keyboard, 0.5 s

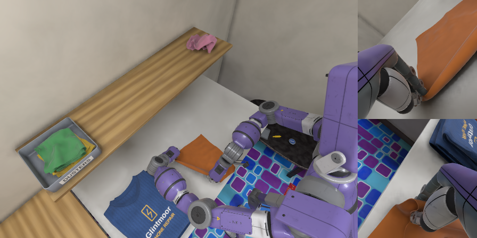R 201 1013 301, 4 99 14, -67 13 -73, 0, tips 14 42 123, 20 54 126, 4 55 126, -13 58 122. L -25 1013 413, 0 98 22, -64 17 -75, 0, tips 11 -45 121, 22 -49 125, 3 -58 127, -13 -54 122. Base. Camera 1826, 0 83 56, 100 0 0

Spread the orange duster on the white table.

R> r5 z35 thumb -1 -13 2 index 0 10 0 middle 0 8 -1 ring 1 6 -1 L> r5 s1 z29 thumb 0 12 2 index -1 -10 0 middle 1 -9 1 ring 1 -6 0
